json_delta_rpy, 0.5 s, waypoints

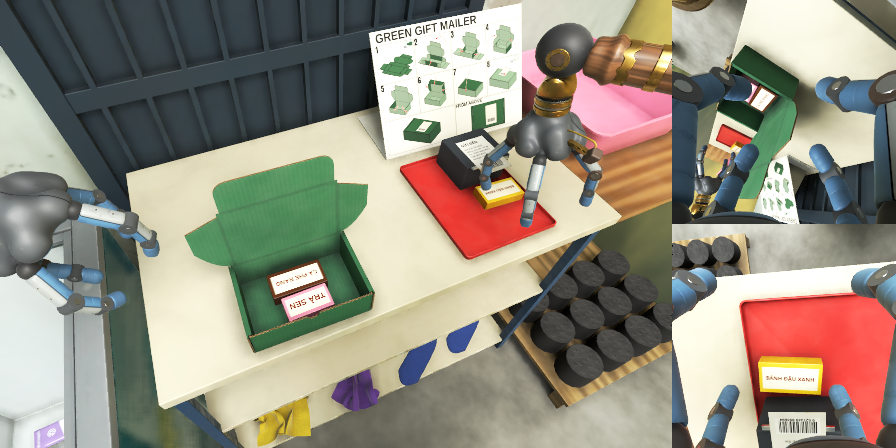R 629 -494 924, -23 -4 -97, 83 52 -22, 166, tips 0 -93 179, 93 0 179, 0 93 179, -93 0 179. L 794 254 1047, -13 -45 -88, 36 81 -46, 90, tips 0 55 179, 55 0 179, 0 -55 179, -55 0 179. Base. Camera 362 152 1530, 53 -32 -78, -53 -85 0

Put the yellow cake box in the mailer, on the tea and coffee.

{"right": {"position": {"x": 20.1, "y": -0.9, "z": -65.0}, "rotation": {"roll": -0.1, "pitch": -0.2, "yaw": 0.1}, "thumb": {"thumb_x": 0.0, "thumb_y": 0.2, "thumb_z": -0.1}, "index": {"index_x": 0.1, "index_y": 0.0, "index_z": -0.1}, "middle": {"middle_x": 0.0, "middle_y": 0.1, "middle_z": -0.1}, "ring": {"ring_x": -0.3, "ring_y": 0.0, "ring_z": 0.0}}, "left": {"position": {"x": -0.2, "y": 0.3, "z": 0.0}, "thumb": {"thumb_x": 0.0, "thumb_y": 0.3, "thumb_z": 0.0}, "index": {"index_x": 0.2, "index_y": 0.0, "index_z": -0.1}, "middle": {"middle_x": -0.7, "middle_y": -0.1, "middle_z": -0.1}, "ring": {"ring_x": 0.2, "ring_y": 0.0, "ring_z": -0.1}}}
